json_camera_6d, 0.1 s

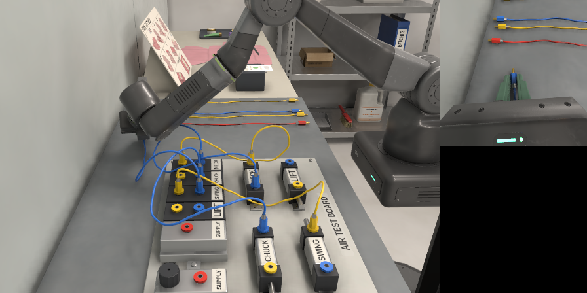R -214 -36 1135, -15 30 94, 98 -8 18, 12. Base. Camera 524, 0 -88 -47
{"arm": {"position": [-0.214, -0.036, 1.135], "rotation": [-0.128, -0.951, 0.283, 0.981, -0.078, 0.180], "gripper": 0.012}, "base": [0.000, 0.000, 0.000]}

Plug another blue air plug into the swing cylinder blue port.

{"arm": {"position": [-0.208, -0.073, 1.104], "rotation": [0.012, -0.956, 0.293, 0.989, 0.054, 0.134], "gripper": 0.000}, "base": [0.000, 0.000, 0.000]}
